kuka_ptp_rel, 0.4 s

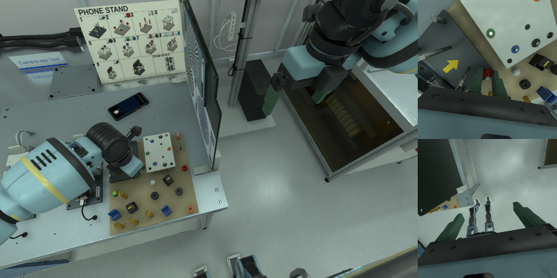R joints 108 39 -64 111 -75 115 -104, 393 -179 349, 0 0 -100, 0 -100 0, 110. L joints 87 43 -92 96 77 -79 2, 475 227 36, 0 0 -100, -80 -60 0, 20. Torso joints 493. Base. Camera 195 80 655, 46 -18 -87, -30 -95 4

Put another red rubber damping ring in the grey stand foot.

L: PTP_REL {A1 0.14, A2 0.07, A3 0.10, A4 0.18, A5 0.10, A6 -0.20, A7 0.06}
L: GRIP(33.8)
